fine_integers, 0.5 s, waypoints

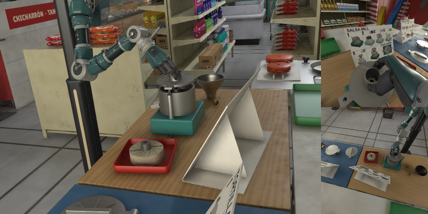R 497 -426 224, 47 19 -86, 39 -92 0, 47, tips 14 16 124, 24 78 126, 6 77 125, -10 43 56, -22 42 51. Base. Camera 651 -1730 588, -16 92 -36, 99 13 -9
49697,-42585,22443,-28794,-5857,-7817,4692,1401,1554,12414,2351,7766,12572,576,7728,12539,-1022,4295,5559,-2219,4156,5072,0,0,0

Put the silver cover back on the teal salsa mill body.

49927,-42610,22179,-28790,-5859,-7836,3224,1799,5545,11059,2110,5576,12118,587,5791,11934,-1055,4238,5622,-2183,4154,5063,1,5,4
